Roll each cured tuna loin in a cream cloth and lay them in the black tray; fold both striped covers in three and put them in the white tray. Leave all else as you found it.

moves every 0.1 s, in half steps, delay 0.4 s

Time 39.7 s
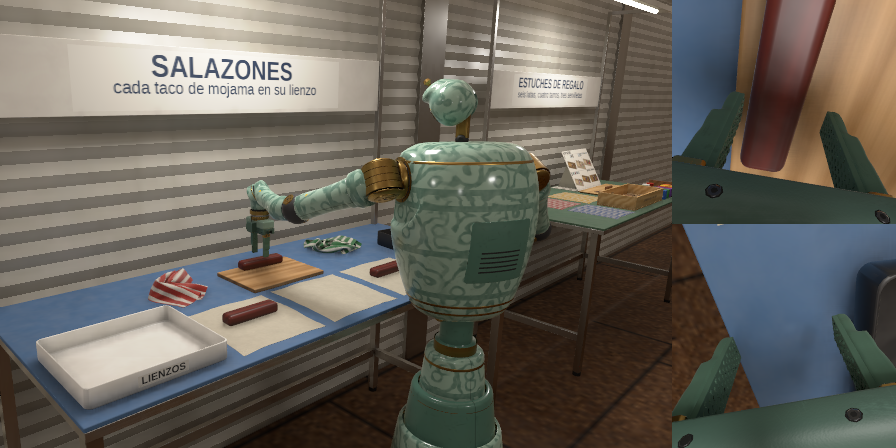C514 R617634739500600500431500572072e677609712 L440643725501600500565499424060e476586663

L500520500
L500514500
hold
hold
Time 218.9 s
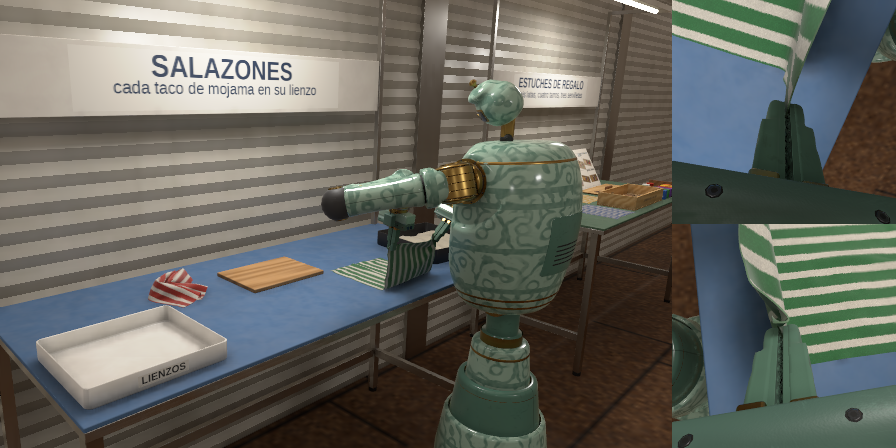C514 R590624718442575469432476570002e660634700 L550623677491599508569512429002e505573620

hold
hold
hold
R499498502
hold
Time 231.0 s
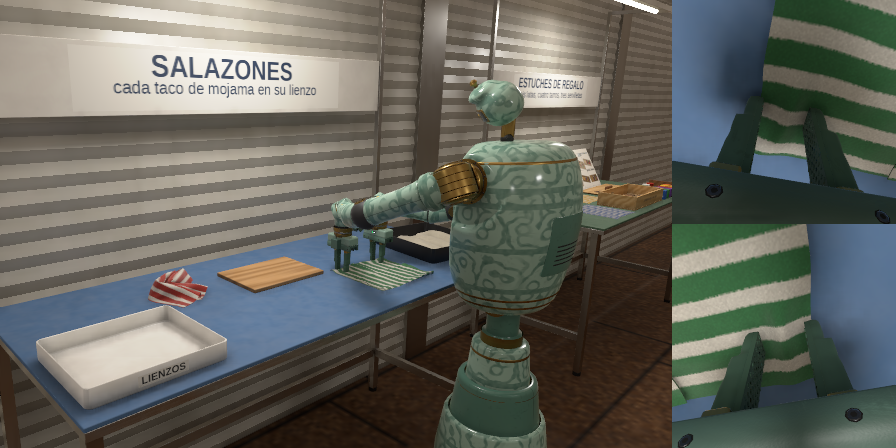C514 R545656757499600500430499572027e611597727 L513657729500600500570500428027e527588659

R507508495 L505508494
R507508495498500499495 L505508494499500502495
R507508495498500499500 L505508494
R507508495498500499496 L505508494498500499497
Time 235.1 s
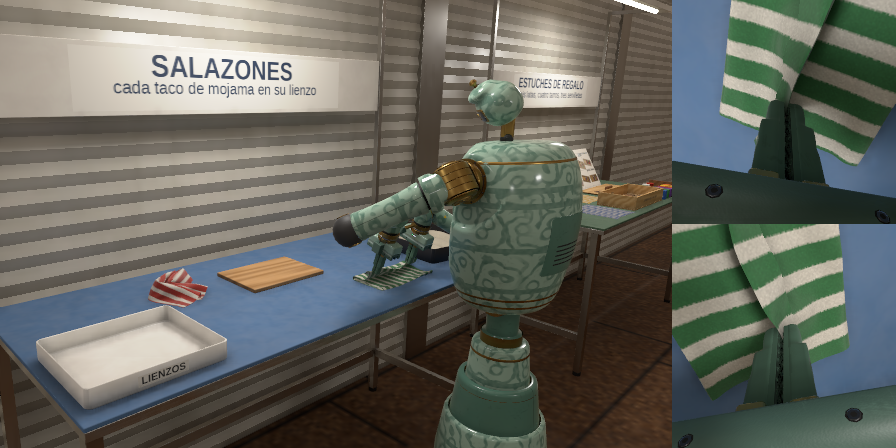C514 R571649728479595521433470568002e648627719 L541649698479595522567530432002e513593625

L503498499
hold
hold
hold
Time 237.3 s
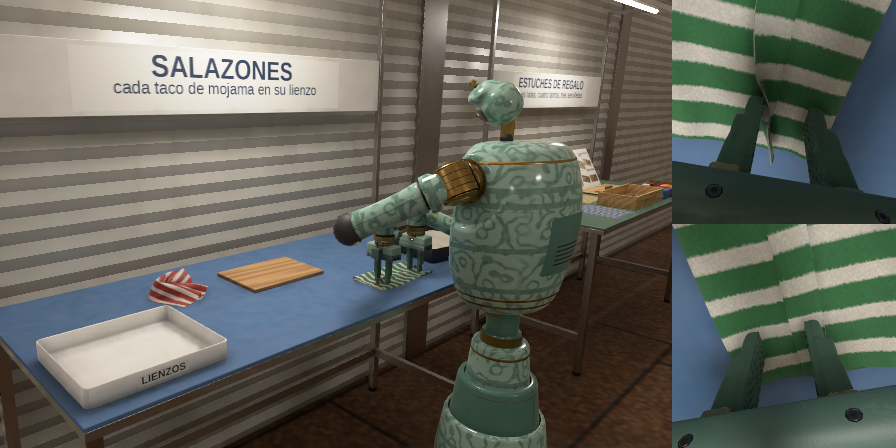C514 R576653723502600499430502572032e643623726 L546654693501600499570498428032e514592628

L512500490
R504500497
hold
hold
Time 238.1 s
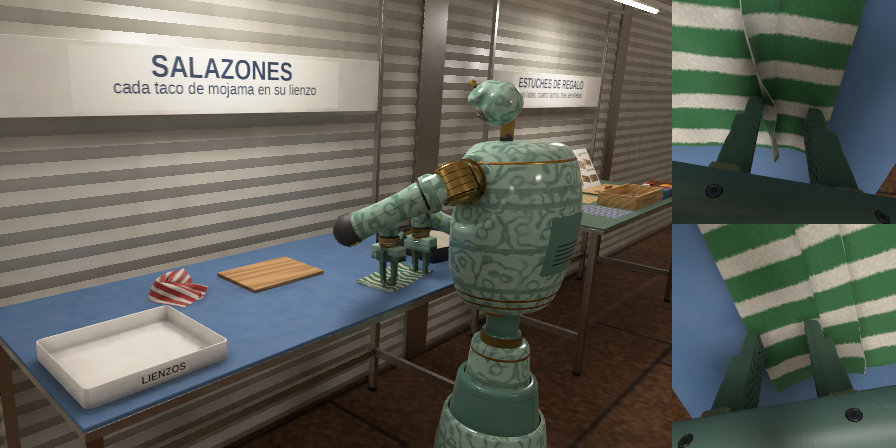C514 R580653719504600496430506572032e646624727 L550654688504600496570495428032e513593627

L505492496
L505494496
L507496495
L508498493
L508498493501500503500
L508500493
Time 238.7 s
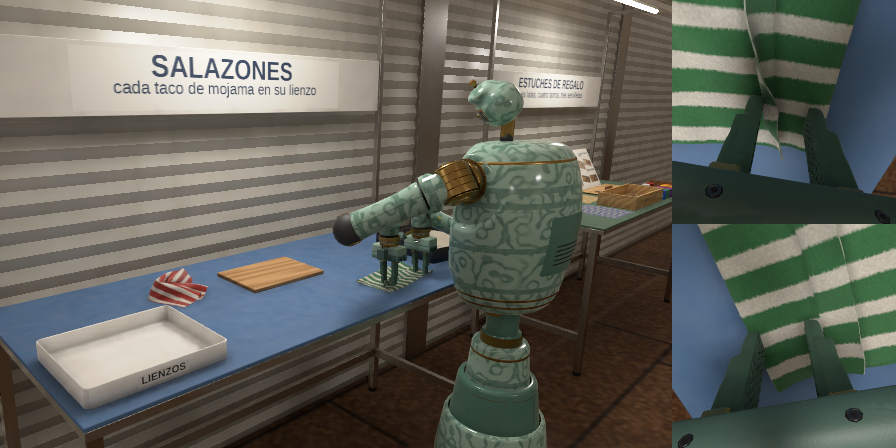C514 R580653719504600496430506572032e646624727 L551653688504600496570495428032e513592627

L508500493504500502500
L509500491504500502500
L511498488
L511500488501500503500
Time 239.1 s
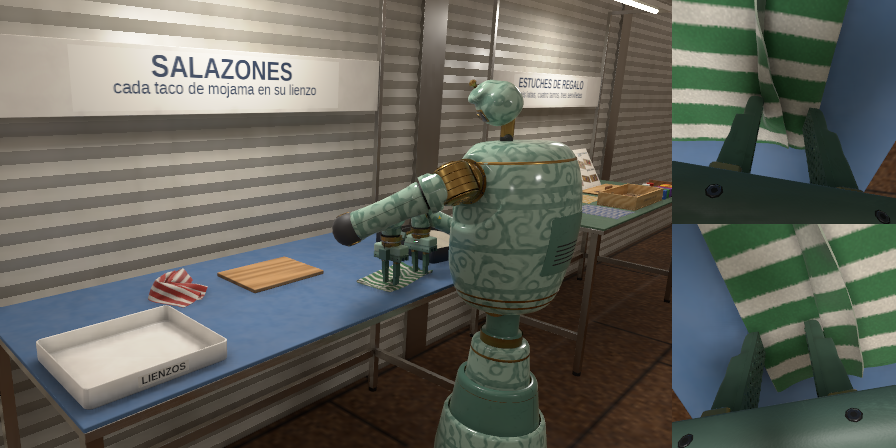C514 R580653719504600496430506572032e646624727 L553653687503600497570496428032e513592626

L513500489503500504500
L513500489
L509500491502500501500
hold
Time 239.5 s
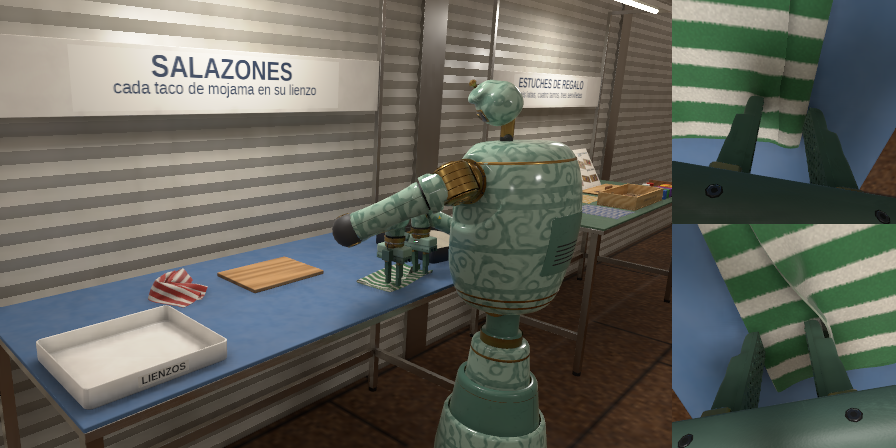C514 R580653719504600496430506572032e646624727 L554653685502600499570498428032e513592625

L501500498
hold
hold
R505496494501500503500
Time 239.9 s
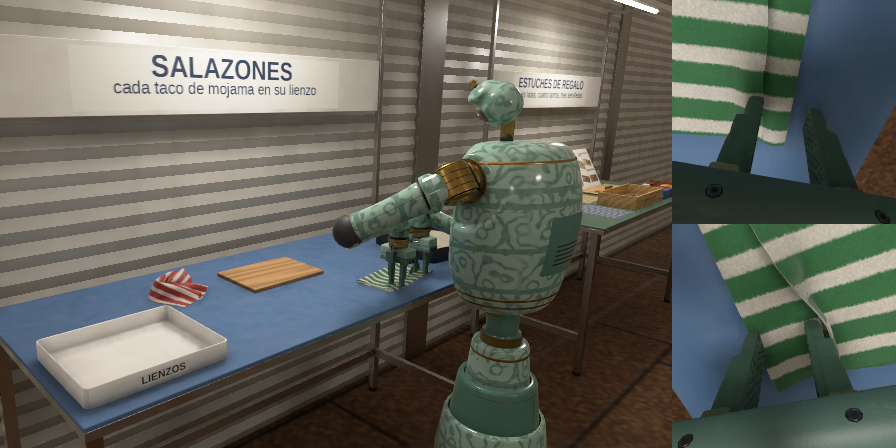C514 R580653719504600496430506572032e646624727 L556653683500600500570500428032e513593624

R510494489
R513494489504500502500
R513496489504500502500
R513496489
R513496489501500503500
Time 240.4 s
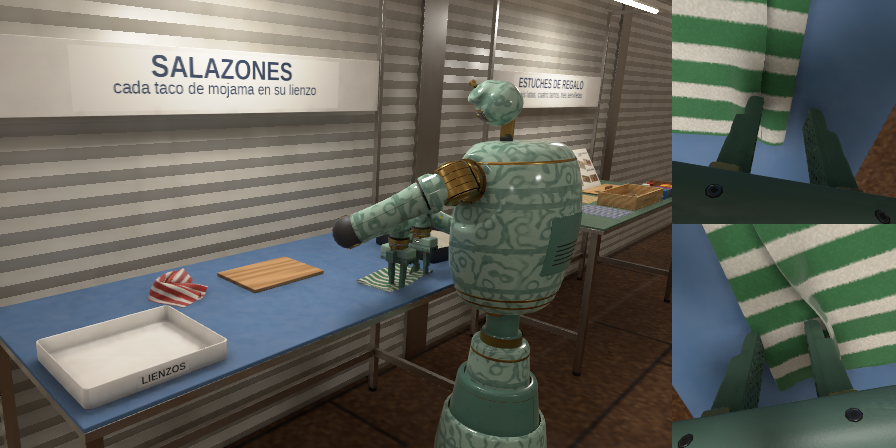C514 R581653718503600496430505572032e647624727 L556653683500600500570500428032e513593624

R513494489503500504500
R513494489
R508496493502500501500
hold
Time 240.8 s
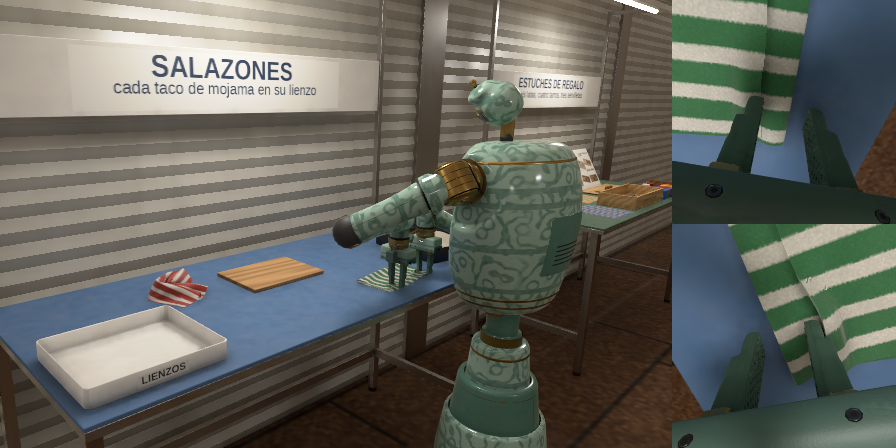C514 R583652716502600498430502572032e649625727 L556653683500600500570500428032e513593624

hold
R500500500
R500496500500498500505 L500496500500498500505
R497478501500490500500 L496476503500490500500
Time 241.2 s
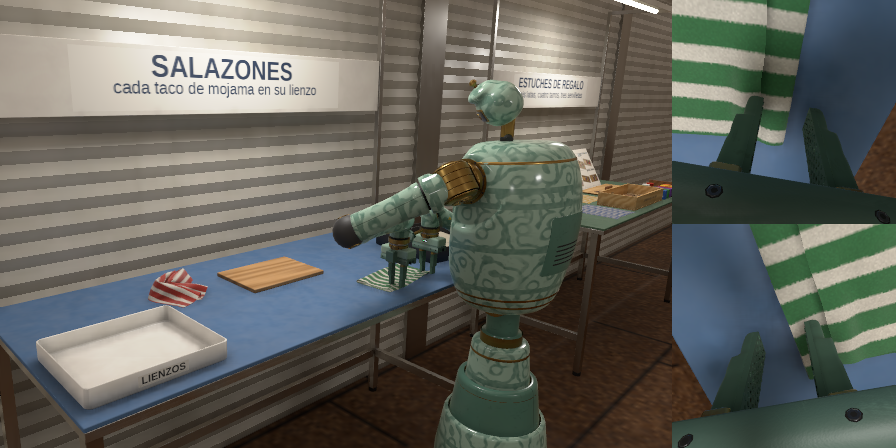C514 R585651714500600500430500572032e651625728 L556653683500600500570500428032e513593624

R497460505500482500505 L491454504500482500507
R495456509500478500500 L488452505500478500500
R495462509500476500500 L489460503500476500500
R495474509498470499500 L489470503500472500500
R497482510498466499500 L487480504500466500500
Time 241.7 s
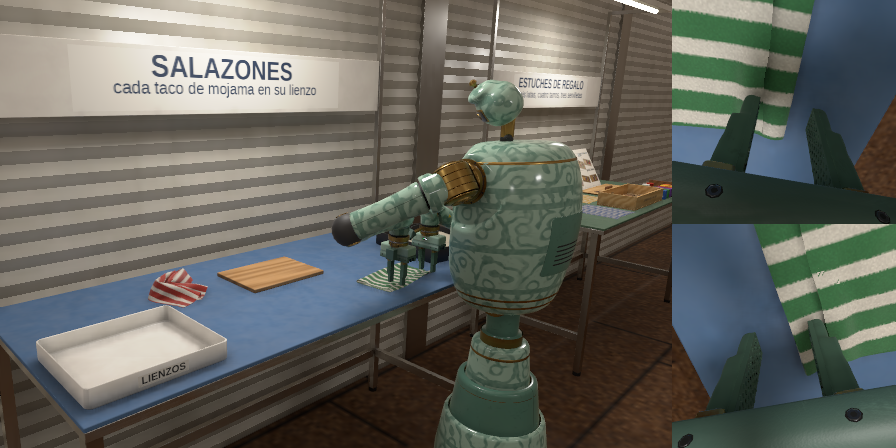C514 R585648714500600500427500568041e650623730 L556650683500600500573500432041e513592624

R497486510500464500500 L486484506500462500500
R496486512500464500500 L487486504500462500500
R496486512500464500500e495480522 L485486503500464500500
R495488513500462500503e495480522 L485488503500464500503
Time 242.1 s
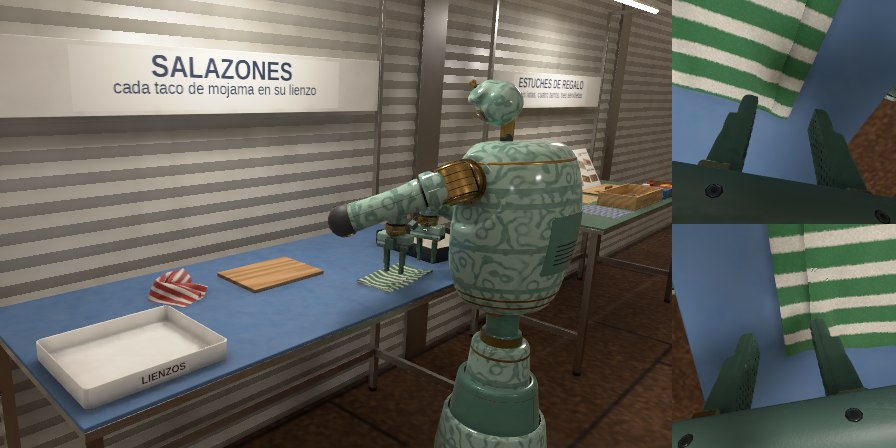C514 R584641716500600500414500551041e647616740 L553642684500600501585500448041e510585625

R496490512500462500500e498484517 L484488505500464500500
R495490513500464500500 L485488503500464500500
R497490514500464500500 L485488503500462500500
R496490516500464500500 L482490504500462500500e497494496
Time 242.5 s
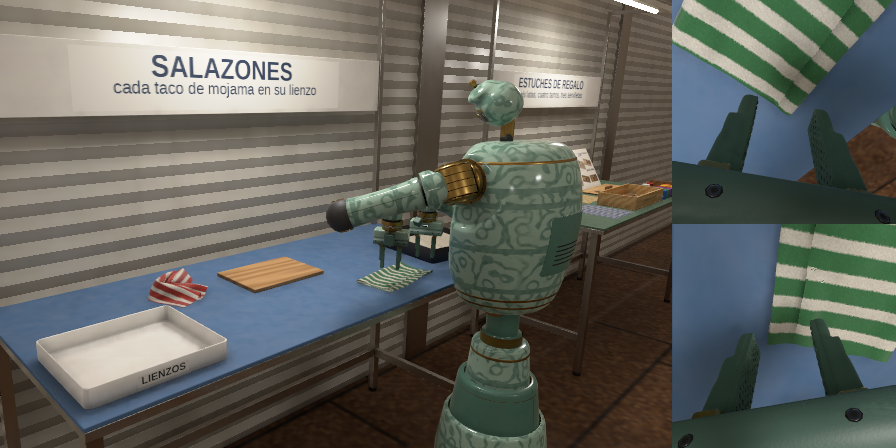C514 R583639719500600500403500526041e646612744 L550639685500600500597500474041e508582625

R498492517500464500500 L482492504500464500500
R497492519499464502500 L483492503500464500500
R497492519500464500500 L482492504500464500500
R497494519500462500500 L480494503500464500500
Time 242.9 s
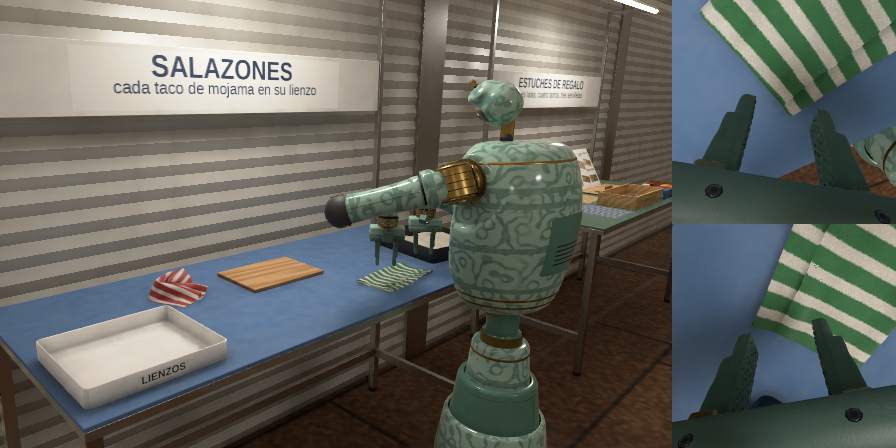C514 R583637722500600500400500498044e645609748 L546637686500600500600500502044e507579625

R497496519500462500500 L479494502500464500500
R497496519500464500503 L479496502500464500503
R496496521500464500500 L479496505500464500500
R497496523500464500500 L479496505500462500500
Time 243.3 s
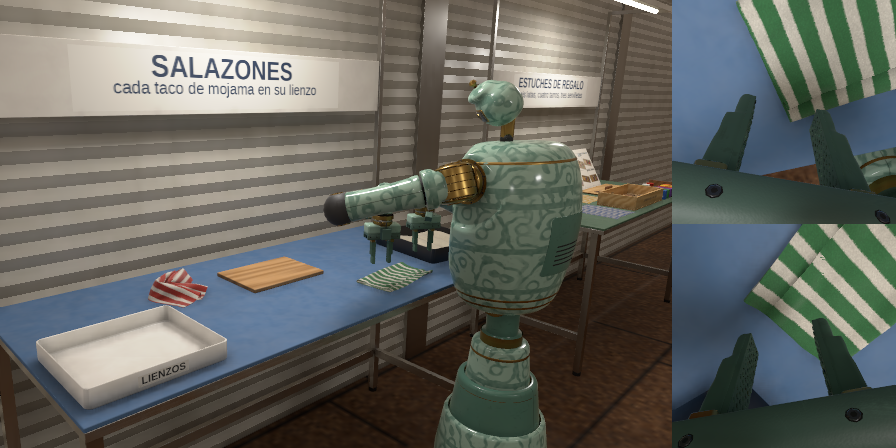C514 R582635726500600500404500471044e645607749 L542635687500600500596500529044e507577624

R497498523500464500500 L479498502500464500500
R498498521500466500500 L479498501502466501500
R498498513500480500500 L487498500502478501500
R500498504
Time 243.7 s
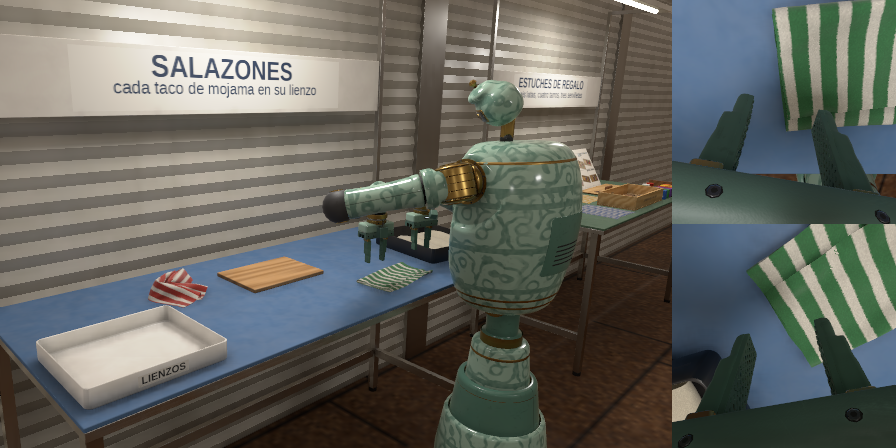C514 R581634730500600500416500445047e646607750 L537634688500600500584500554047e506575623

hold
R500500500502500501500
hold
R499504497 L502504501
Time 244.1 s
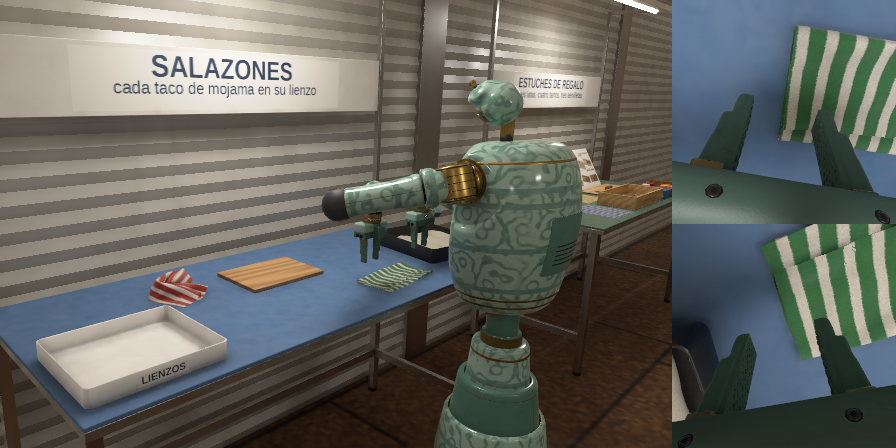C514 R580634734501600500428500430047e646606751 L534634688500600500571500570047e505574621

R496526495497498501500 L511528505501498498500
R491550495496494503500e508546454 L520554508501496498497
R489560495497494505500e508556441 L523562507504494497500
R489556495497494505497e507548443 L521556506504494497500
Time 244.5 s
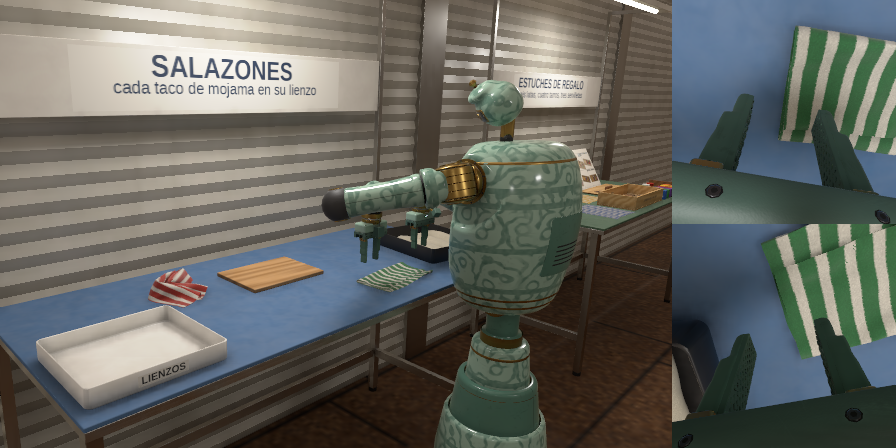C514 R580634734500600500428500430047e646606751 L534634688500600500571500570047e505574621

R492546494498494504500e506536454 L516548504504494497500
R496536495498494504500e505528460 L510538503504496497500
R498528499e504522466 L505528503504498497500
R501522498e502516474 L502520501
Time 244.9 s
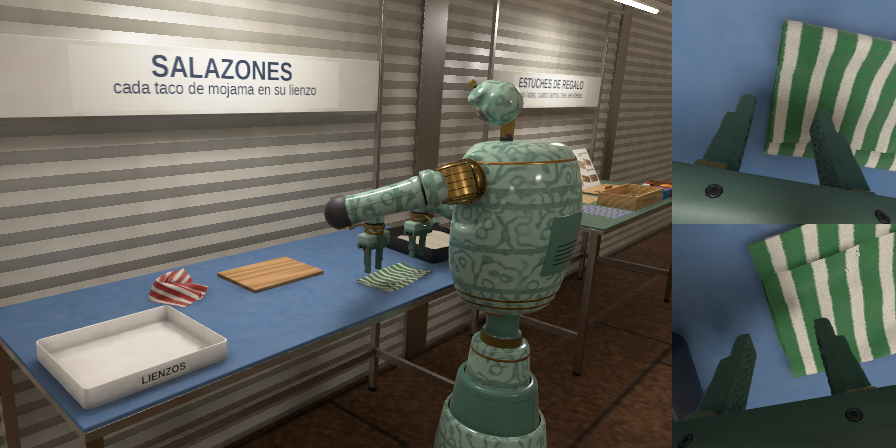C514 R578645733498600498431497428047e647614743 L538645690502600501569498572044e507579623

R500518500 L500516500
R500516500 L500516500
R500514500 L500514500
R500510500 L501510498
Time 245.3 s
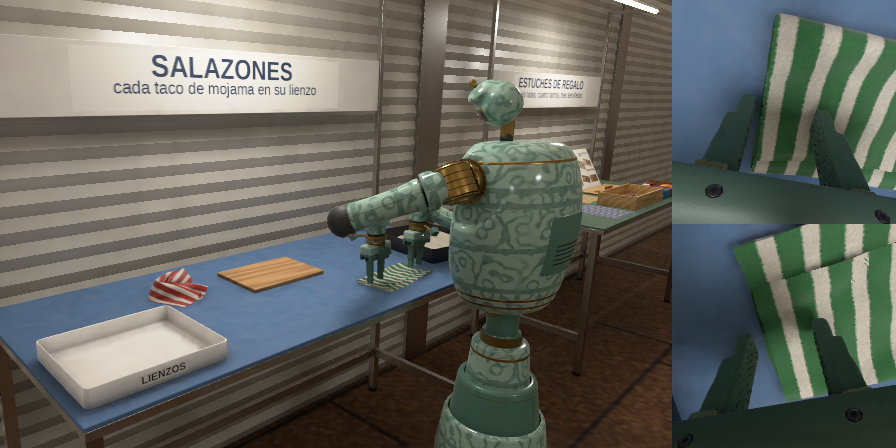C514 R577652733496600496433495426044e648620734 L540653691504600503567495574044e509585623

R501508498 L501506498
Re499506488 L501504498
hold
hold
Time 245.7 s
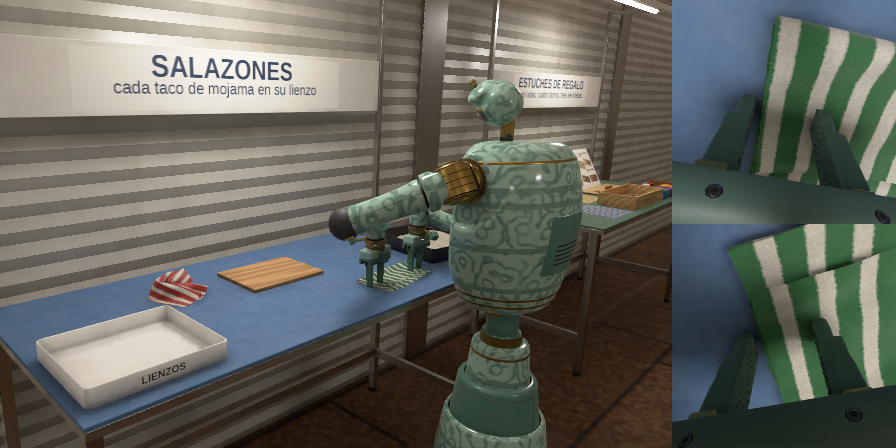C514 R577656733496600496434495425044e648622731 L540656691504600504567495574044e510587623

hold
R501506498 L500506500
R501508498500500500495 L500506500500500500495
hold
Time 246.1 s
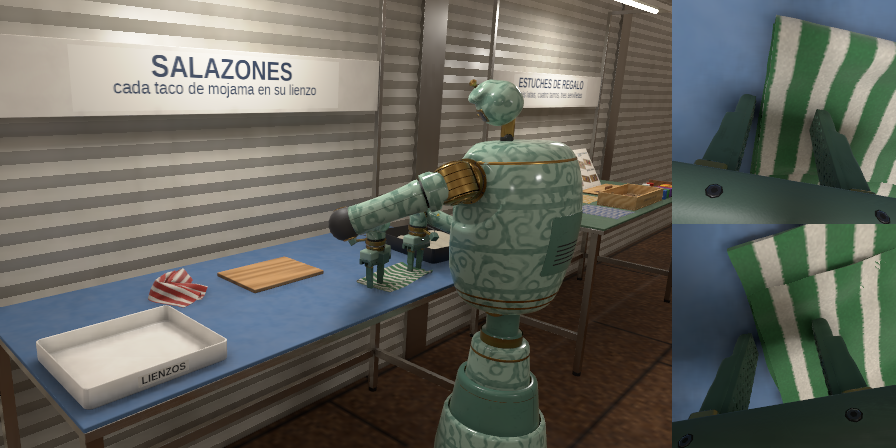C514 R577656733496600497434495425044e648623729 L540657691503600504567495574044e510587623

R501508498498498499491 L502506501500500500493
R499508497
R500508500498500499492 L500506500500500500492
R499508497 L500506500
R500508500500500500494 L500506500498500499494
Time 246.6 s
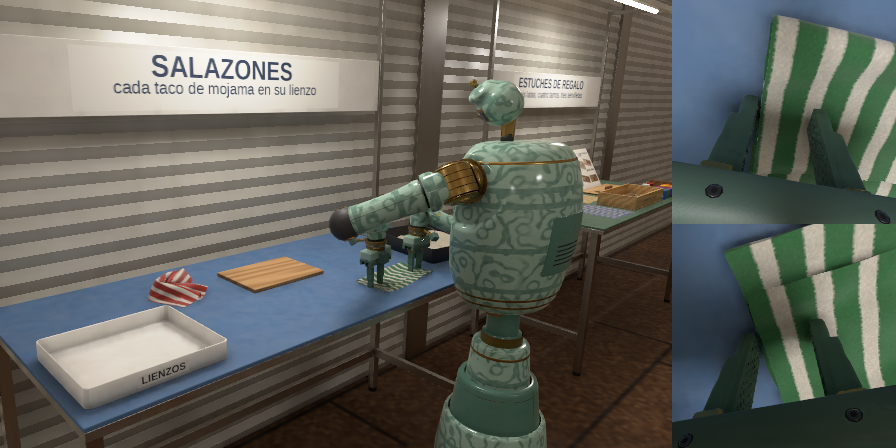C514 R577656733496600497434495425034e648623729 L540657691503600504567495574034e510587623

R498508499
R498508499501500498493 L500508500499500502494
R499508497 L501508503
R499508497501502498493 L503508504497500501494
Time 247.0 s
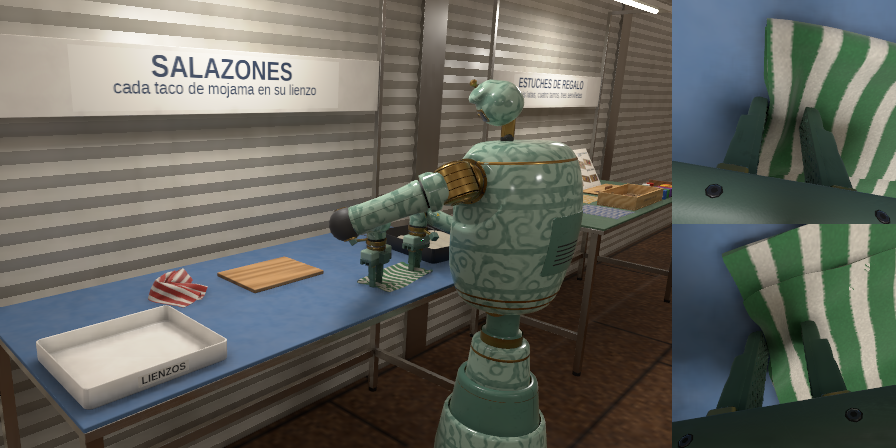C514 R576656732495600495434493425023e648623729 L540657691504600505567494574022e510588623

R497508496 L504508505498498499500
R497508496501500498496 L503508504500498500495
R494508495 L504508505500500500500
R494508495500500500495 L505508507500500500495
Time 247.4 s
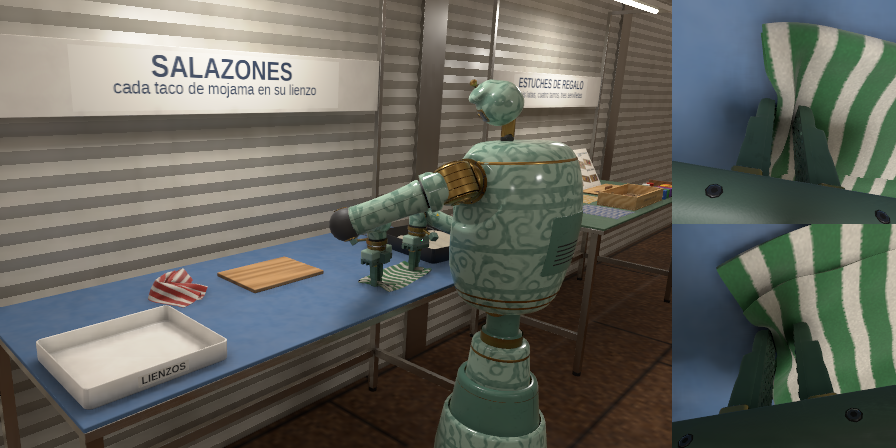C514 R576656731495600495434493425012e648623728 L541657692504600505567493574012e511588623

R495508493500500500495 L507508508498500499495
R495508493 L507508508498500499495
R496508494498500499500
hold
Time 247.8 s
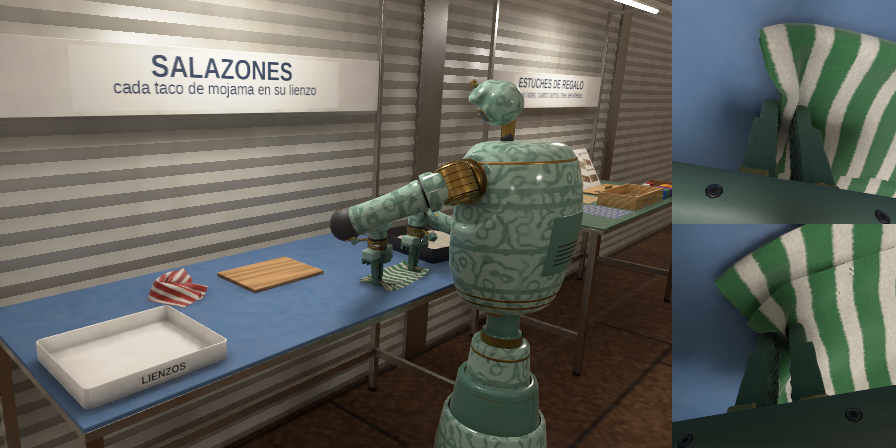C514 R575656730495600495434493425009e647623728 L542657693504600505567493574010e511588624

R499508497
hold
hold
hold
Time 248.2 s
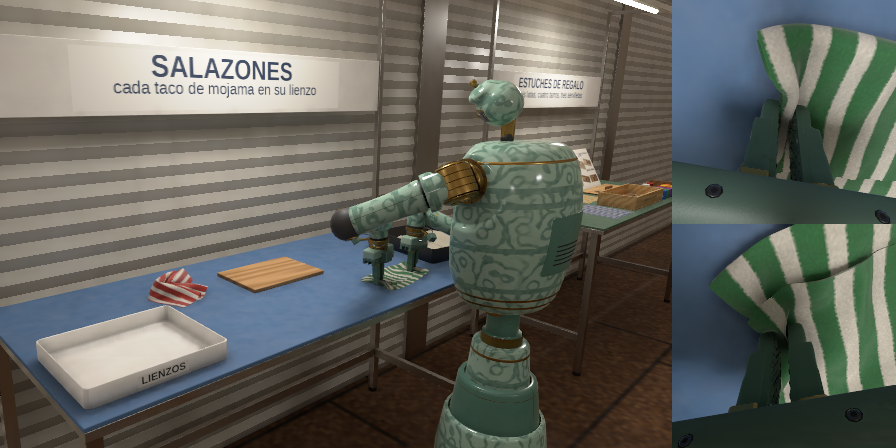C514 R574656730495600495434493425009e646623727 L543656694505600505566493574010e511588626

R501500498 L501500498
R501494498 L501492498
R500486500 L500484500
R502480501 L498480499
R502478501 L498478499
R502476501500500500490 L500476500
R502474501 L500474500
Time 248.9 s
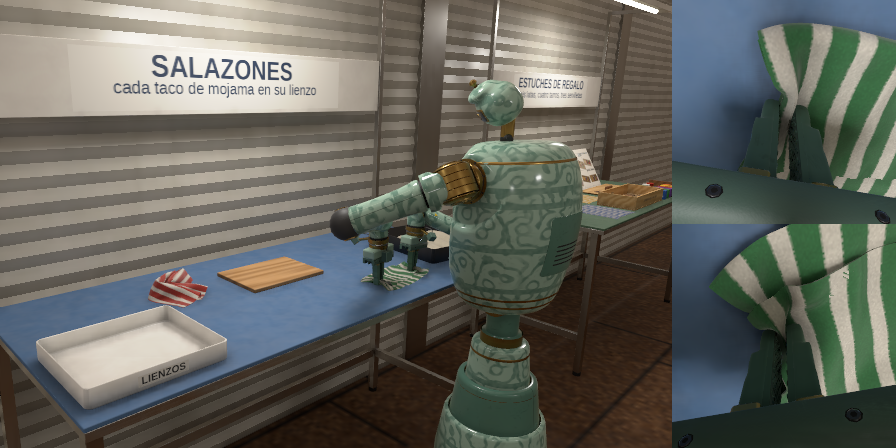C514 R574655729495600495434493425006e646623727 L543656694505600505566493574009e511588626

R504474502 L500474500
R502472505500502500500 L498472504500502500500
R498472508 L496472507
R496470512499502502500 L494470512501504498500
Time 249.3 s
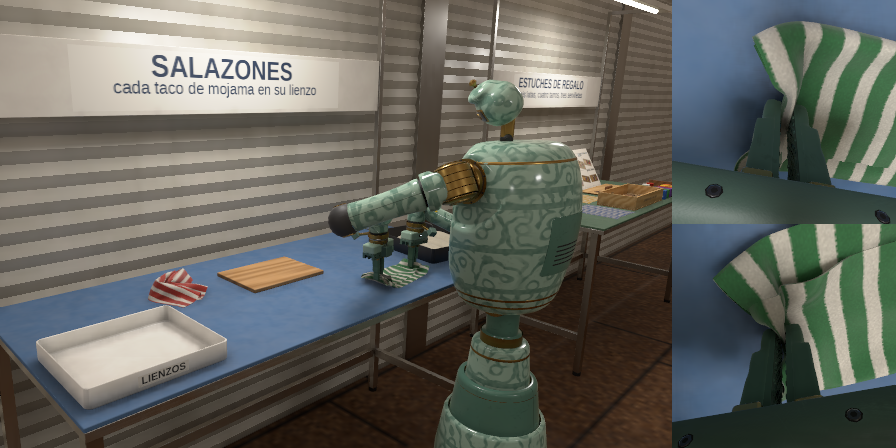C514 R574650730495600495434493425005e645621731 L542651694505600505566493574008e510585626

R495470518497504501500 L491470518e498492508
R493468523 L488468523503502499500
R491468527499502502500 L485468528502504501500
R489466530499504502500 L483466534
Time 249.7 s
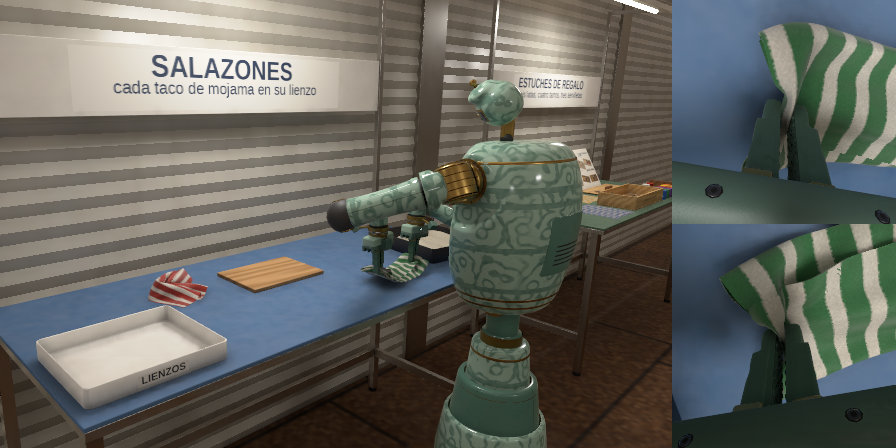C514 R574645731495600495433493426005e644618735 L542645695505600505567493574008e509582627

R489464535 L484464536501502498500
R487462538499504502500 L482462540501502498500
R486460540 L478462543502504501500
R485460542500504500500 L477460544502504501500
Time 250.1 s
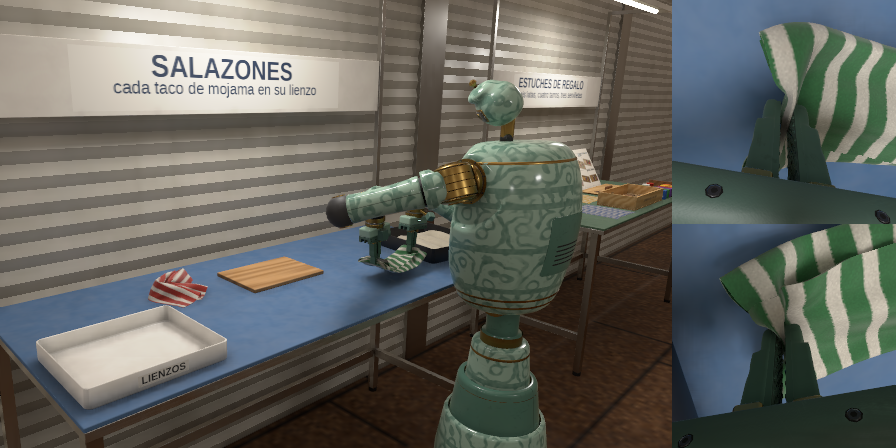C514 R572637736493600494432491428005e641613741 L539638701506600506569492572008e508578631

R485462542 L479460545
R492476525499502502500 L488476528501502498500
L496492507
R501498498
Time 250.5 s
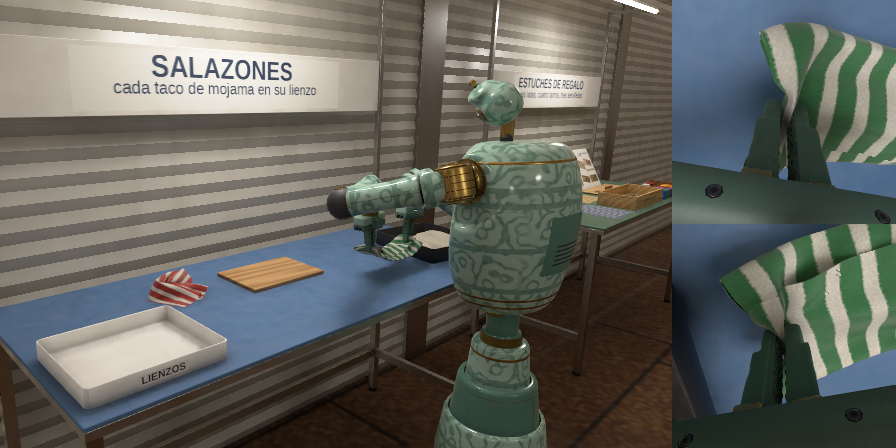C514 R570630743493599493430490429005e639608745 L535631709507600506571491570008e509575636

hold
hold
L500500500
hold
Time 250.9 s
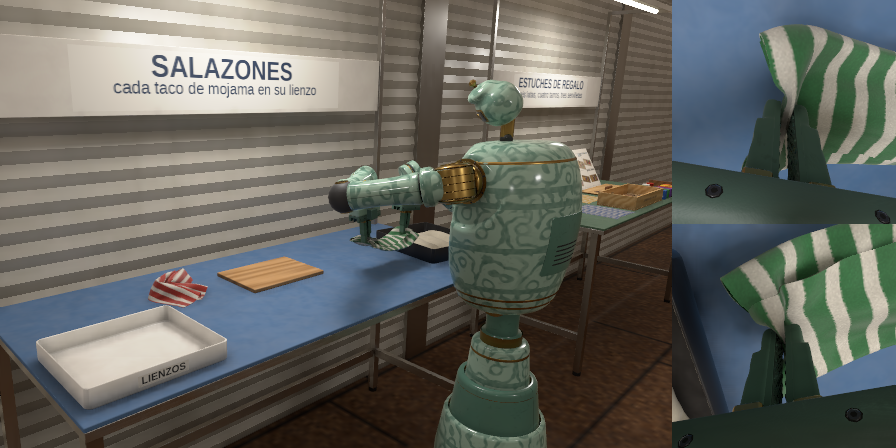C514 R567625749492599493429489430005e637603748 L532625715508599507572490569008e510572641

hold
B500501500
B500504500
B500508500
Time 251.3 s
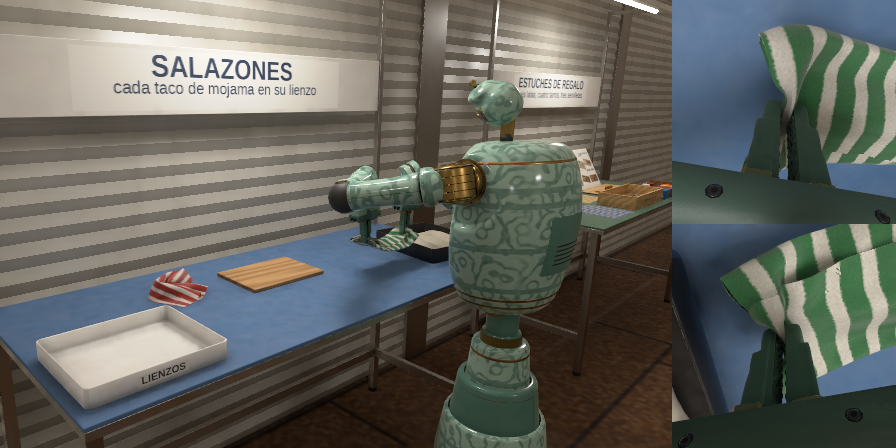C514 R567625749492599493429489430005e637603748 L532625715508599507572490569008e510572641

B500511500
B500515500
B499518499
B499522499
B499525500
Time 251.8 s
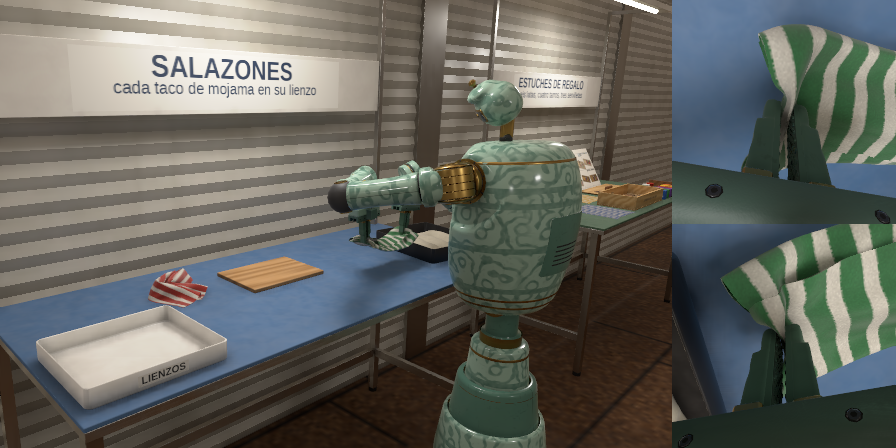C514 R566625748492599493429489430005e635604747 L531625714508599507572490569008e509572639

B500528500
R500500500 B500532499
B499535499
B499538499
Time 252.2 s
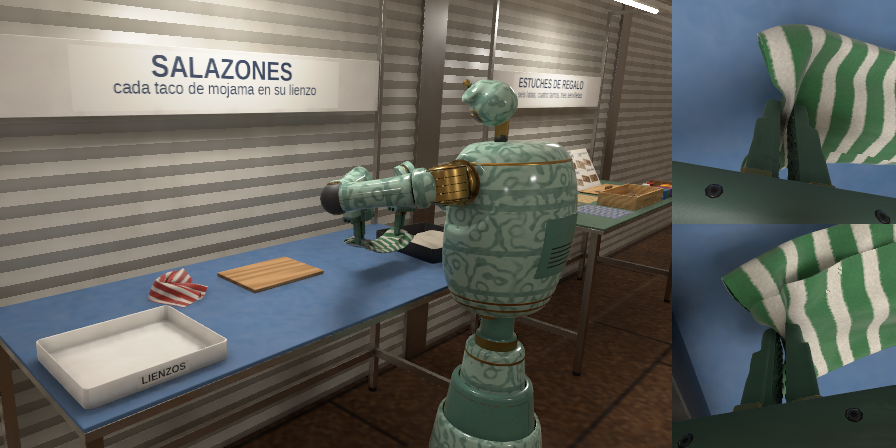C514 R561625743492599493429489431005e630604742 L526625709508599507572490569008e503572634

B499541499
B499543499
B499546499
B499549499
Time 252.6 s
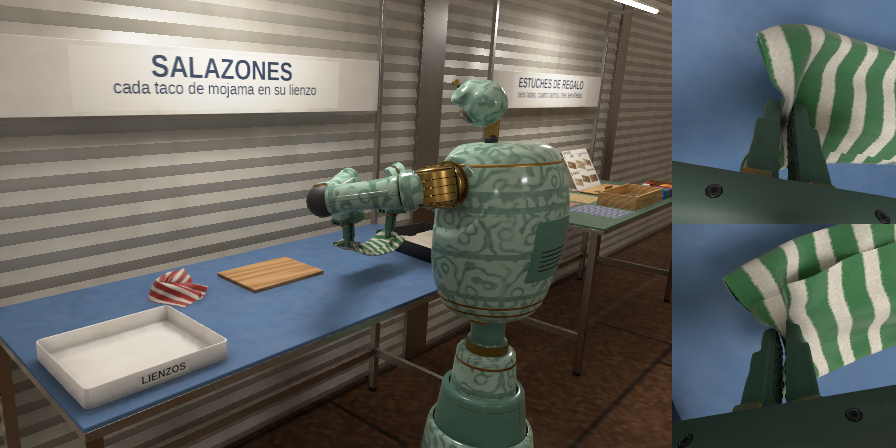C514 R551625734492599493429489431005e620604732 L516626700508599507572490569008e493572625

B499550499
B499553499
B499555499
B499556499
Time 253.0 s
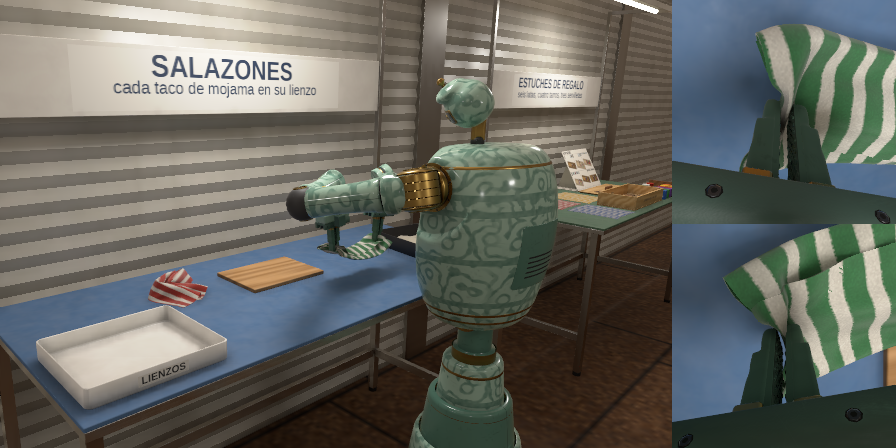C514 R538625721492599493429489431005e607604719 L503625687508599507572490569008e480572612

B499558499
B499560499
B498561499
B498561499
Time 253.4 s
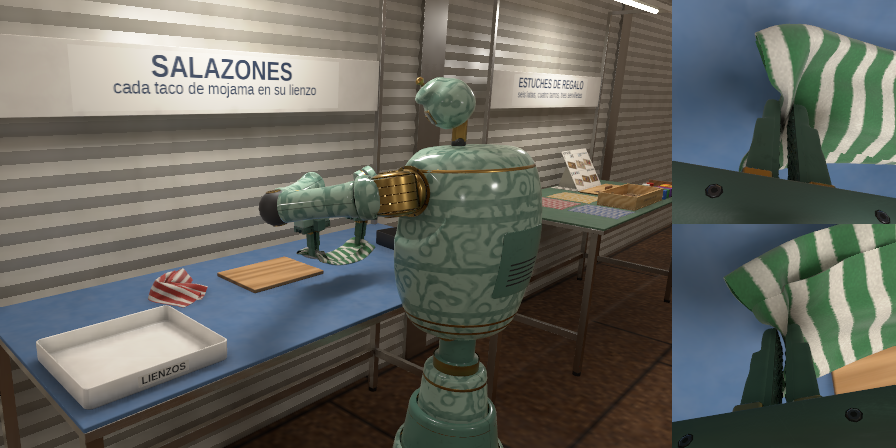C514 R520625703492599493428489431005e587604699 L484625669508599507572490568008e459572593

B499562499
B499563499
B499563498
B499563498
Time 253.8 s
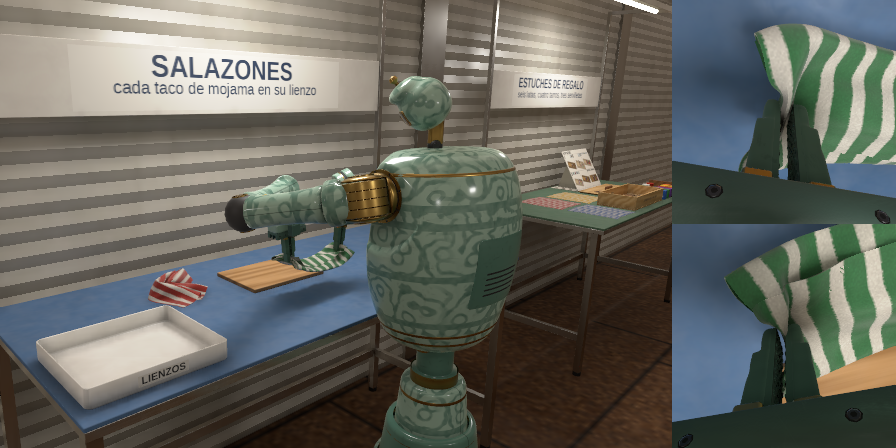C514 R504625688492599493428489431005e573604686 L468625654508599507572490568008e445572580

B499563499
B498562499
B498561499
B499560499
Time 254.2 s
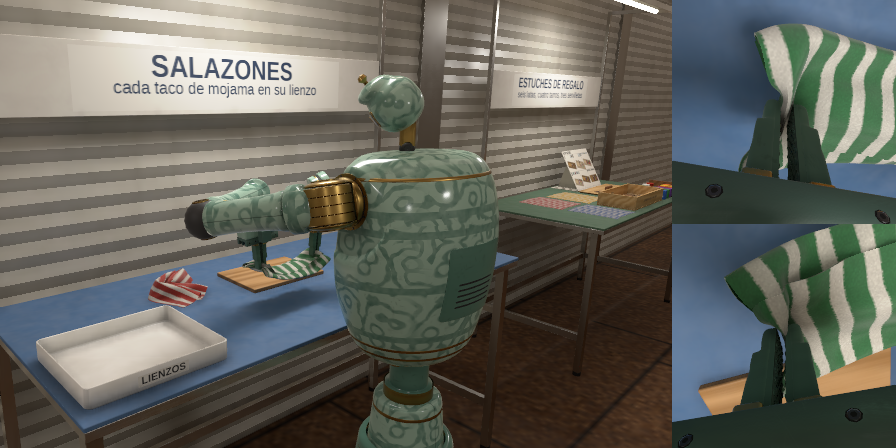C514 R484625669492599493428489432005e554604667 L449626636508599507573490568008e425572562

B499560499
L498500499 B499559499
B499558499
B499557499
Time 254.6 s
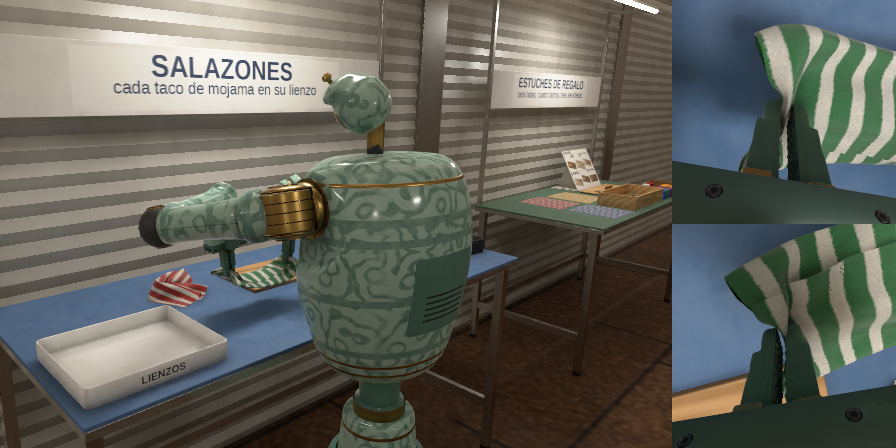C514 R463625648492599493428489432005e530604644 L427625615508599507573490568008e401572539

B499554499
B499552499
B499549499
B499547499
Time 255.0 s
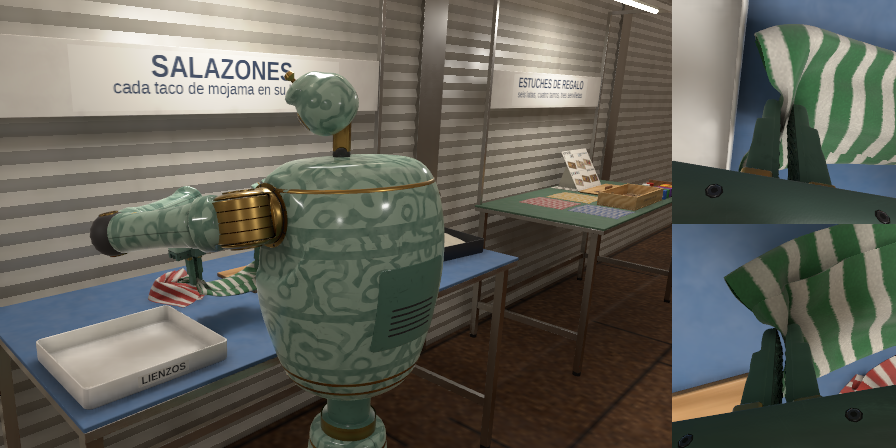C514 R447625633492599493427489432005e516604631 L411625600508599507573490567008e386572526

B499546499
B499543499
B499540499
B499537499
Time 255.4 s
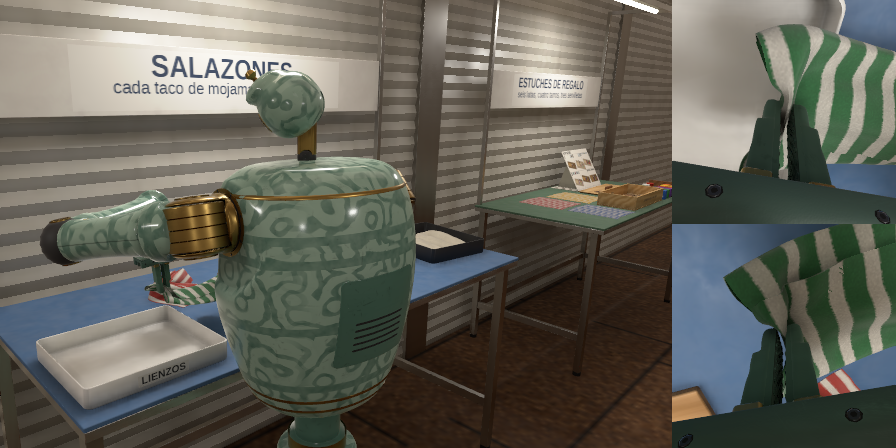C514 R430625618492599493427489432005e499604615 L394626585508599507573490567008e370572511

B499534499
B500531499
B500528500
B499525500
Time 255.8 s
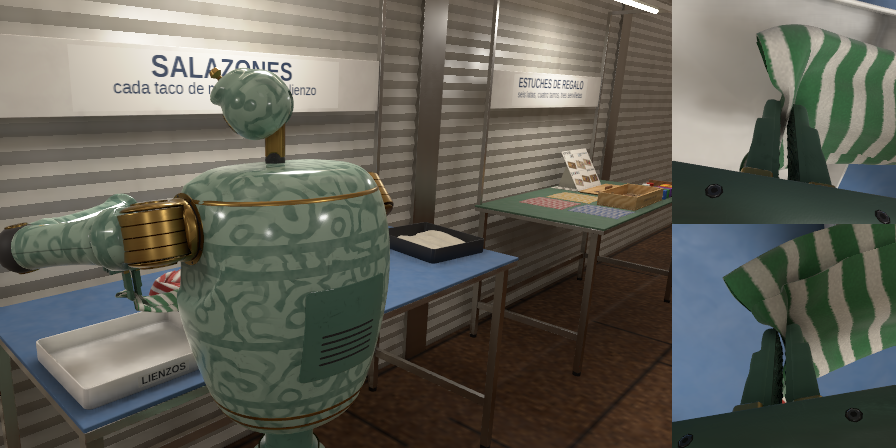C514 R417625606492599493427489432005e486604603 L380626572508599507574490567008e356572499

B499521500
B500517499
B500514499
B500510500
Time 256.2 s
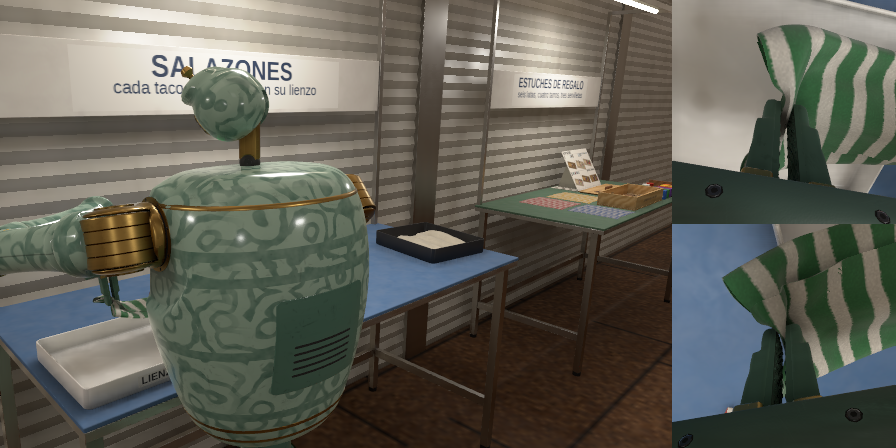C514 R407625597492599493427489433005e476604593 L370625563508599507574490567008e346572490

B500506500
hold
hold
hold
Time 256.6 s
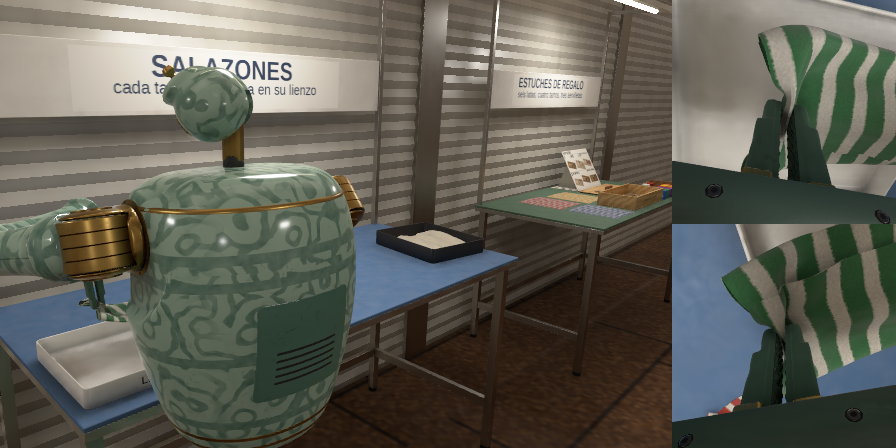C514 R401625591492599493427489433005e470604588 L365625558508599507574490567008e340572485

hold
hold
R485504486501500498500 L488506485499498502500
R471512474502498496500 L475512469498498504500
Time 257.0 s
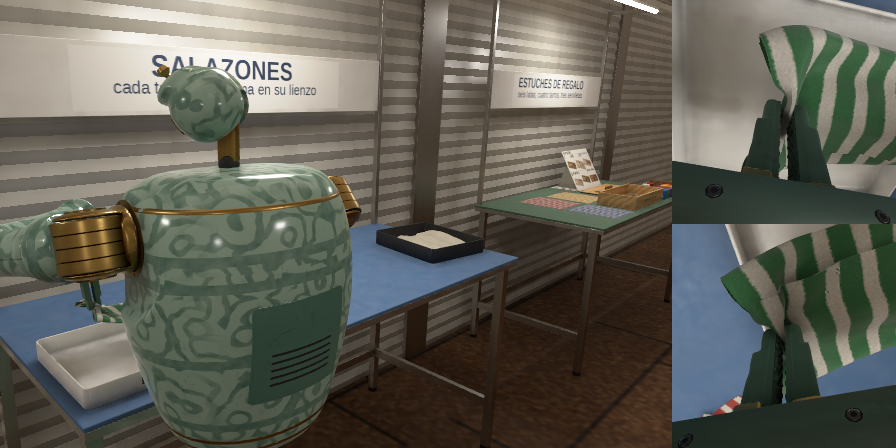C514 R400625590492599493427489433005e469604587 L364625557508599507574490567008e339572484

R466516469505498496500 L471516465496498503500
R471516474505498496500 L474518468496498503500
R482518482504498497500 L482520477497496505500
R490520488504498497500 L488522485497496505500
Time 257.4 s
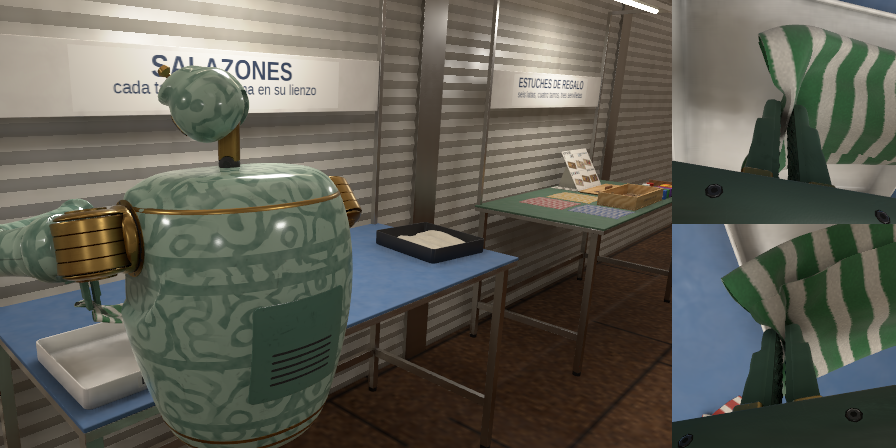C514 R399625589492599493427489433005e468604586 L363626556507600506574490567008e338572483

R496526494 L493524492
R498530499 L496528495
R502534501 L499534497
R504536502 L501536498
